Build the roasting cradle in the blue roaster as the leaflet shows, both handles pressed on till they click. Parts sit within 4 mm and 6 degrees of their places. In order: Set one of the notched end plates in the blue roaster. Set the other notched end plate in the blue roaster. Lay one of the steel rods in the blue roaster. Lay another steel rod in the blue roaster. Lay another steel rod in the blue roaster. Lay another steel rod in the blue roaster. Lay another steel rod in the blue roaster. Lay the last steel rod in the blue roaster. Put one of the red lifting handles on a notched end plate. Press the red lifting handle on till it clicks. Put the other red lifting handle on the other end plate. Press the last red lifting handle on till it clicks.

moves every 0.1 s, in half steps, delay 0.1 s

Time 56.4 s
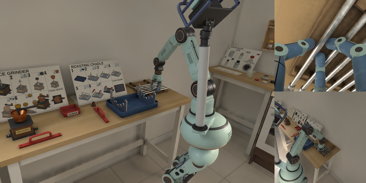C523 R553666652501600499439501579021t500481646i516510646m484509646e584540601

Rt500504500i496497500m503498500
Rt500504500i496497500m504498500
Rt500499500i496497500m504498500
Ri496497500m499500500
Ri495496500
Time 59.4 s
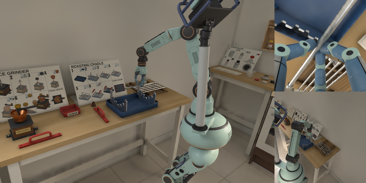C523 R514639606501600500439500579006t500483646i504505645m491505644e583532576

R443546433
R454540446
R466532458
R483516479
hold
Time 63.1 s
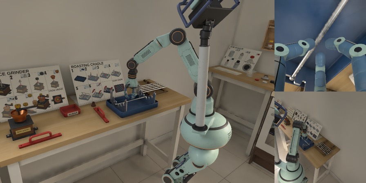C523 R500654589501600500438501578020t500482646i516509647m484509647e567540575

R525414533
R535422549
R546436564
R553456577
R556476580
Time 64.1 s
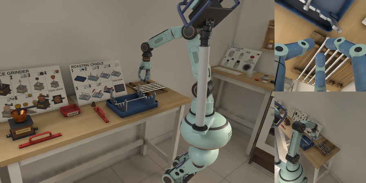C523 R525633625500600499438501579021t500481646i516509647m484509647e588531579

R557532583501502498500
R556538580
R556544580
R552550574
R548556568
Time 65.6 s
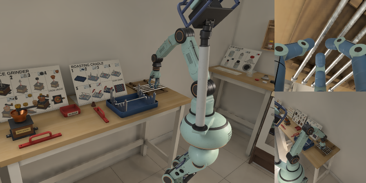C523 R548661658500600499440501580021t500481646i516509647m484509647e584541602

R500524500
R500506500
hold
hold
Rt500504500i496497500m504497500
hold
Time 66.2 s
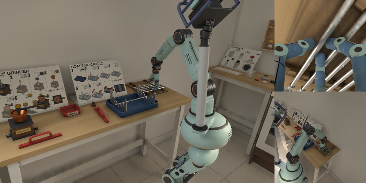C523 R548666658500600499440501580021t500481646i516509647m484509647e582543604

Rt500504500i495497500m504497500
Rt500499500i495497500m505497500
Ri500500499m505497500
Ri501500499m505497499
Rm506497499
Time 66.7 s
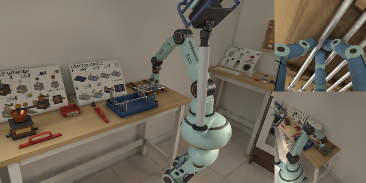C523 R548666658500600499440501580012t500482647i511507647m490506647e582543604

Rm506496499
Rm502498499
Rt500504498i495497498m504497496
Rt500508497i491495496m507495494
Ri491495495m508494494
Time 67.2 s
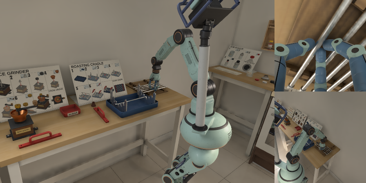C523 R548666658500600499440501580009t500482646i511506646m495505646e582543604

R500496500t500508497
R500482500
R500462500
R499442497
R497426492
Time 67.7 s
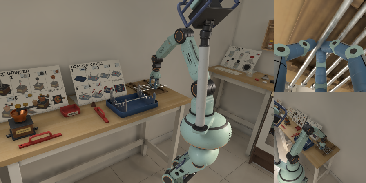C523 R548660658500600499440501580006t500483646i508505644m496505645e583542603

R490412482
R483404470
R473412453
R463426437
R454446422
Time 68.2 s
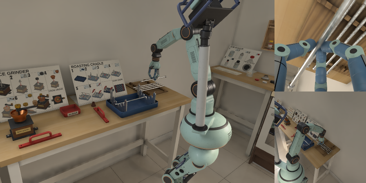C523 R543636649500600500440500580006t500483646i508505644m496505645e589534590

R449468413
R446490410
R444504409
R445514407
R446522410
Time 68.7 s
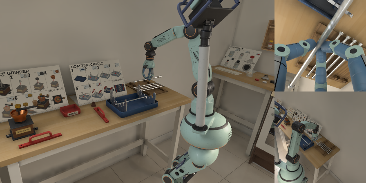C523 R529631625501600500440500580006t500483646i508505644m496505645e591530579

R446530410
R446534410
R448540411
R450544416
R450546416
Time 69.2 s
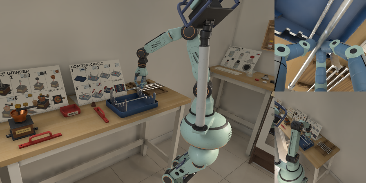C523 R515640601501600500440500580006t500483646i508505644m496505645e585531575

R453546420
R460540434
R473530453
R486518474
hold
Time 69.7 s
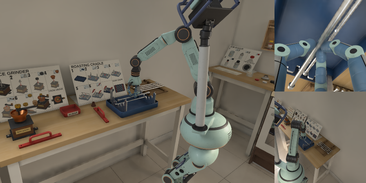C523 R505650583501600500440500580006t500483646i508505644m496505645e574535573

hold
hold
R498514504
R498530505
R498534504
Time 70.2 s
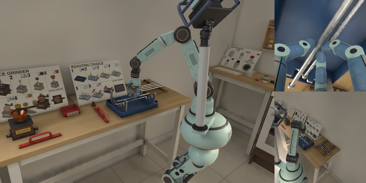C523 R505653583500600500440501580006t500483646i508505644m496505645e573536573

R499532502
R503522499
R503516497
R501514498
R500516500
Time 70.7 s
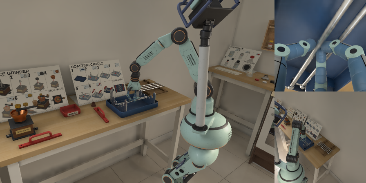C523 R505659583500600500440501580006t500483646i508505644m496505645e569539574

R500514500
R500510500
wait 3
Rt500505498i498499499m502497498
Rt500501499i504502501m494502500
Rt500498500i508504502m489505501
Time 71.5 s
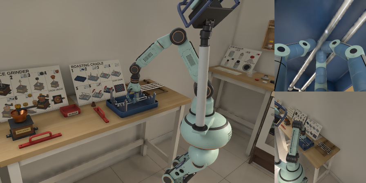C523 R505662583500600500440501580006t500483646i508505644m496505645e568540574

Ri508504502m488505502
Rt500498501m489504502
R500498500m494502501
R500480500i502502501m496502501
R501456503t500501500i502502501m498502501
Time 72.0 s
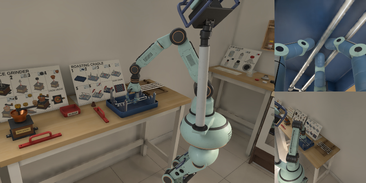C523 R505662583500600500440501580021t500480647i516508646m483508646e568540574

R505434509i501501501m500501501
R511420520m502500500
R521420542i499500500
R529426561
R536442576
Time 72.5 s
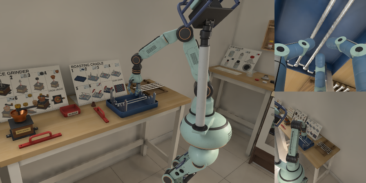C523 R507644588500600499440500580023t500481647i517510647m483510647e579534573

R542456587
R545474590
R546484593
R545492595
R547500596
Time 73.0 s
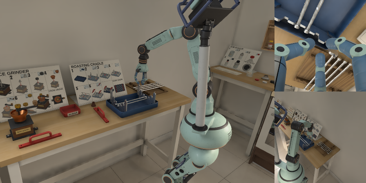C523 R519633612500600499440501580022t500481647i517510647m483510647e587531577

R547510596
R547516596
R547520596
R545526595
R544536592
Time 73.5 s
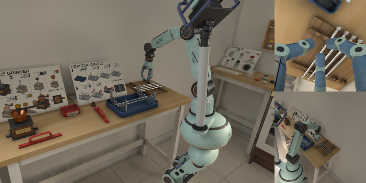C523 R531636638500600498440501580022t500481647i516510647m483510647e587533585

R543544590
R540554582503500499500
R534562570
R523562547
R511552525
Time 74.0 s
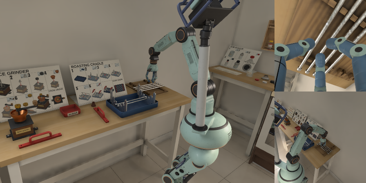C523 R542648661500600498440501580022t500481647i516510647m483510647e584540600

R505530509
R502510501
R501502498
hold
R498504499
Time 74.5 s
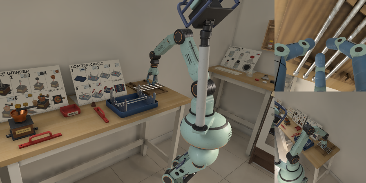C523 R544656664500600499440501580022t500481647i516510647m483510647e582543604

R497522501
R499540502
R500546500
R500540500
R500522500
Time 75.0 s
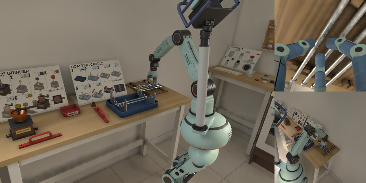C523 R544663664500600499440501580022t500481647i516510647m483510647e580546607

hold
hold
R500500500
hold
hold
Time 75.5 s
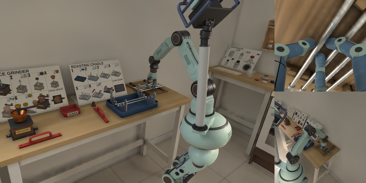C523 R544666664500600499440501580022t500481647i516510647m483510647e580547608

Rt500506500i495497500m505497500
hold
Rt500506500i495497500
Rt500499499i499499499m505497499
Rm505496499
Rm505496499
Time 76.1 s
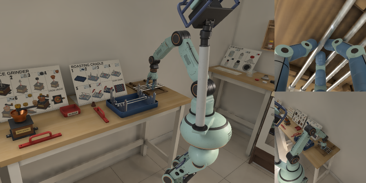C523 R544666664500600499440501580014t500485648i512508647m488508647e580547608

Rt500503499i499498499m501499499
Rt500507498i494496498m503497498
Rt500510496i490494495m507495495
Rm508494495
R500496500t500509496i494494496
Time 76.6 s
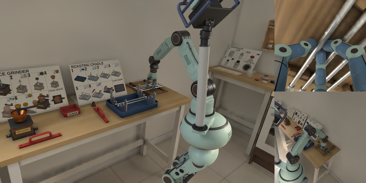C523 R543666664500600499440501580009t500485647i509507645m491507646e580547608

R500482500i497495498m505493496
R500464500i498494498m504493497
R498444495
R494430489
R482420477
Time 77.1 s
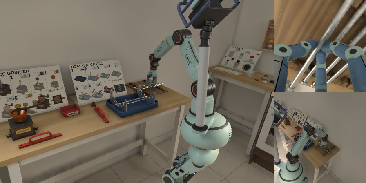C523 R543659664500600499440501580007t500485647i508506645m493506645e581544605

R472418461
R461424445i498494498m503493497
R453434433
R450448427
R445458423m502493497
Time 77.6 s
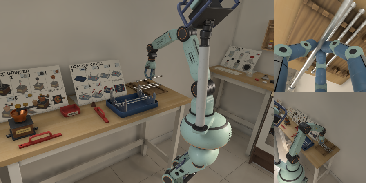C523 R535638652500600500440500580006t500484647i508506645m493506645e585536592

R441468416
R439478416
R440486414i499493498m501493497
R440492414
R440500414
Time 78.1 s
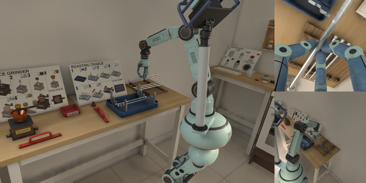C523 R519630629501600500440500580007t500484647i508505645m493505645e584533583

R439508416
R438516417
R440524418
R447540423
R455550434
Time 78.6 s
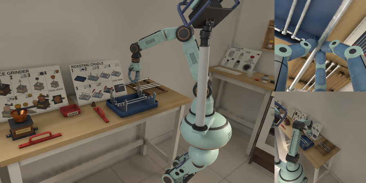C523 R503633606501600500440500580007t500484647i508505645m493505645e577535578

R469554457
R483548479t500511495i500494499m501494499
R494528493
R499508497
hold
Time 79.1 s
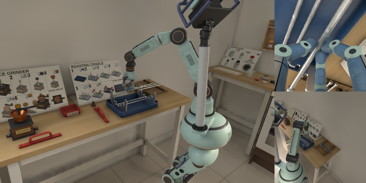C523 R496645595501600500440501580007t500484647i508505645m493505645e569539577

hold
R502512501497500503500
R504526502496502505500
R504530500496502505500
R503528499496500505500
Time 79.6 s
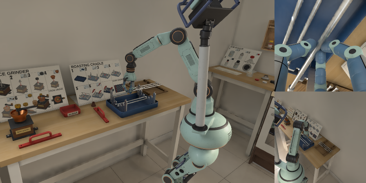C523 R496648595499600498440501580007t500484647i508505645m493505645e569540577

R500526500
R499526502
R499520502
R499514502
R499514502
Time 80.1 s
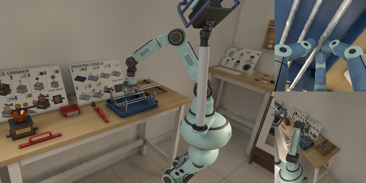C523 R496655595497600496440501580007t500484647i508505645m493505645e566541579

R500516500
R500514500
R500510500
R500504500
hold
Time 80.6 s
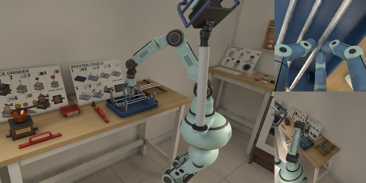C523 R496658595497600496440501580007t500484647i508505645m493505645e565543579

hold
R500502500t500506497i500497499m501497499
Rt500499500i499500500m501500500
Rt500498500i502501500m498501500
Rt500496500i504502500m496502500
Rt500496500i505502500m495502500
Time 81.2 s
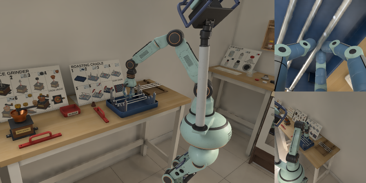C523 R496659595497600496440501580008t500482647i508506645m493506646e565543579

hold
Rt500501500i504502501m495502501
Ri504502501m495502501
R500490500
R500470500
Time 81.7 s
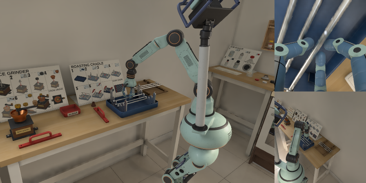C523 R496659595497600496440501580019t500480647i514508646m486508646e565543579

R501446503
R506426507
R513420519501500498500
R522420538
R533428559
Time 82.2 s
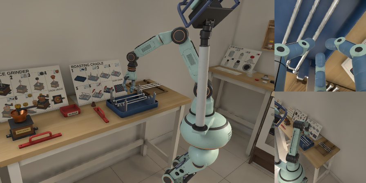C523 R497643597497600496440501580021t500481647i516509646m484509647e572538578

R542448572501500498500
R547470580
R551488587
R552502589502500496500
R553512592
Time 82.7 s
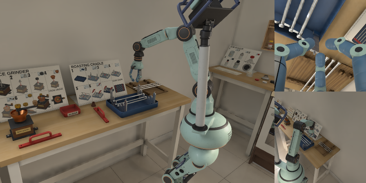C523 R509631617497600496440501580021t500481647i516509646m484509647e581534581

R551520587503500497500
R553526587
R551532587
R549536586
R546540582503498497500
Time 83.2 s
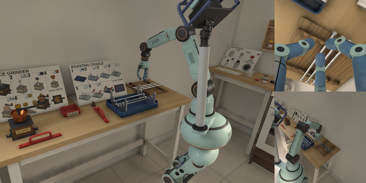C523 R523637641499600497440501580021t500481647i516509646m484509647e582537590

R546544582
R545548580
R545550575
R537550563503500499500
R528546545
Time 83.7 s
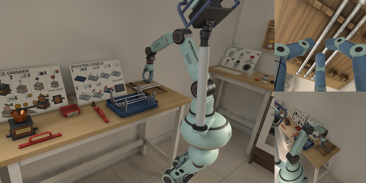C523 R535649663500600498439501579021t500481647i516509646m484509647e580544603

R514532526
R507512510
R502502501
hold
hold
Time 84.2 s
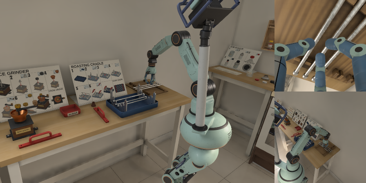C523 R539656670500600499439501579021t500481647i516509646m484509647e580547609

R497522501
R498542499
R498548499
R498538499
R500522500
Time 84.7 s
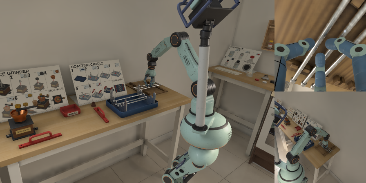C523 R539663670500600499439501579021t500481647i516509646m484509647e578550611

hold
hold
R500500500
Rt500506499i497498500m504498500
hold
Rt500506499i497498500m504497500
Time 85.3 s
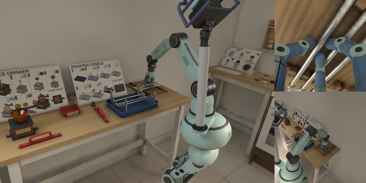C523 R539666670500600499439501579020t500482647i515509646m484509647e577551612

Rt500499500i496498500m500499500
Ri496497500
Ri496497500
Ri496497500
Ri495496500
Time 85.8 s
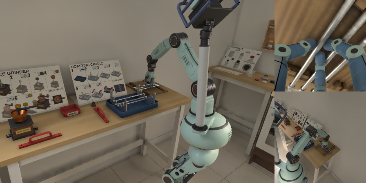C523 R539666670500600499439501579015t500483647i511507647m486508647e577551612

Rt500502499i498498499m502499499
Rt500506497i495496496m506497497
Rt500509496i492494493m510495495
Ri491494494
R500496500i494494496m505496497
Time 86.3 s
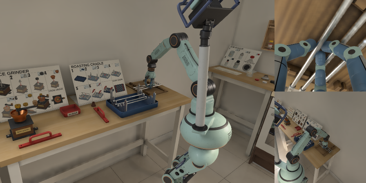C523 R539666670500600499439501579008t500484646i507506646m490506645e577551612

R500482500t500508497m502496499
R500462500i494494496m504496497
R500444496
R496428489
R492416474
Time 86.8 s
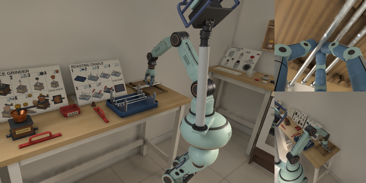C523 R539658670500600499439501579006t500484647i505506645m492506644e579548609

R486410459
R479420440
R475432425
R472446415
R471458408
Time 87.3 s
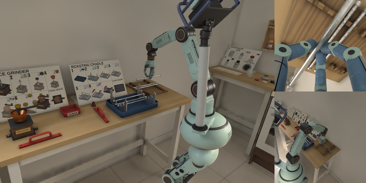C523 R535637657500600500439500580006t500484647i505506645m492506644e584538595

R467470402
R466480401
R467488402498500499500
R466496399
R466502399
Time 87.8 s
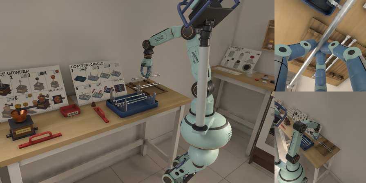C523 R526629630501600500439500579006t500484647i505506645m492506644e589531581

R466506399
R465512397
R468518400
R466524401
R467530404
